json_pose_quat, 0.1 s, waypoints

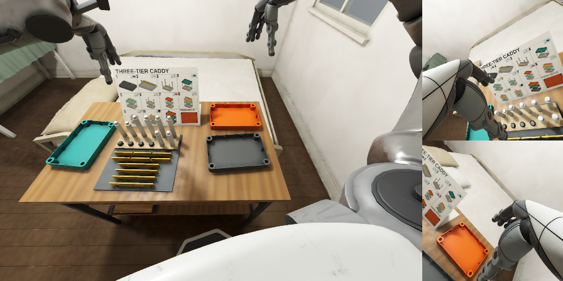R 590 -327 442, 0 0 -100, 100 0 0, 104, tips 9 -10 133, 25 112 135, 7 113 135, -11 113 131. L 628 120 411, 0 0 -100, -100 1 0, 97, tips 9 5 134, 26 -107 137, 6 -110 135, -11 -44 72. Base. Head -17 52. Camera 128 -24 627, 59 -18 -79, -30 -95 0
{"right": {"position": [0.590, -0.327, 0.442], "rotation": [0.002, -0.707, -0.707, 0.000], "gripper": 0.104, "thumb": [0.009, -0.010, 0.133], "index": [0.025, 0.112, 0.135], "middle": [0.007, 0.113, 0.135], "ring": [-0.011, 0.113, 0.131]}, "left": {"position": [0.628, 0.120, 0.411], "rotation": [0.001, -0.704, 0.711, 0.002], "gripper": 0.097, "thumb": [0.009, 0.005, 0.134], "index": [0.026, -0.107, 0.137], "middle": [0.006, -0.110, 0.135], "ring": [-0.011, -0.044, 0.072]}, "base": [0.000, 0.000, 0.000], "head": [-0.301, 0.901]}

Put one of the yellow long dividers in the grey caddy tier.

{"right": {"position": [0.590, -0.326, 0.442], "rotation": [0.001, -0.707, -0.707, 0.000]}, "left": {"position": [0.622, 0.129, 0.346], "rotation": [0.000, -0.707, 0.707, 0.001], "gripper": 0.077, "thumb": [0.011, -0.007, 0.134], "index": [0.026, -0.100, 0.136], "middle": [0.006, -0.097, 0.135]}, "base": [0.000, -0.001, 0.000]}
